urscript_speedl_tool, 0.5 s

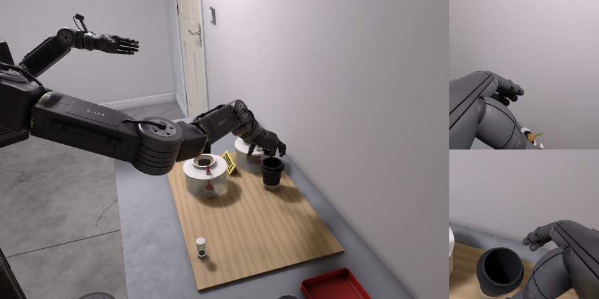R 104 588 908, 0 96 30, 100 0 0, 81, tips 13 -8 104, 20 87 104, 5 88 105, -8 34 56, -18 33 50. L -356 328 1232, 82 3 -57, -55 -27 -79, 81, tips 13 10 103, 18 -89 104, 3 -89 105, -11 -90 102, -24 -88 86. Base. Camera 746, -2 53 85, 100 4 0

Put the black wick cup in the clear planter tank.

speedl(in_tool([0.002, 0.020, 0.025, 0.00, 0.00, 0.01]), a=5) # right
rq_move(29) # right
set_thumb([0.000, 0.011, 0.003]) # right
set_index([0.000, -0.009, 0.003]) # right
set_middle([0.000, -0.007, 0.001]) # right
set_ring([0.000, 0.000, 0.000]) # right
set_little([0.000, 0.000, 0.000]) # right
speedl(in_tool([0.000, 0.000, 0.000, 0.00, 0.00, 0.00]), a=5) # left
rq_move(0) # left
set_thumb([0.000, 0.000, 0.000]) # left
set_index([0.000, 0.000, 0.000]) # left
set_middle([0.000, 0.000, 0.000]) # left
set_ring([0.000, 0.000, 0.000]) # left
set_little([0.000, 0.000, 0.000]) # left
set_base([0.000, 0.000, 0.000])
